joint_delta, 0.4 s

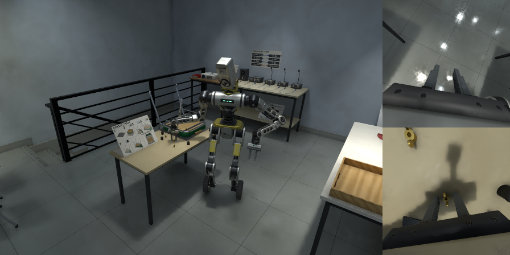R joints -31 9 62 96 -149 88 -67, 47 -537 636, 0 0 -100, 14 -99 0, 34. L joints -22 55 -19 128 -164 56 41, 329 269 720, 52 -7 -85, -14 -99 0, 34. Torso joints 374. Base. Camera 2059 276 1720, -88 -27 -40, -30 95 0

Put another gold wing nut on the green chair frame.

R500500500499500499499468
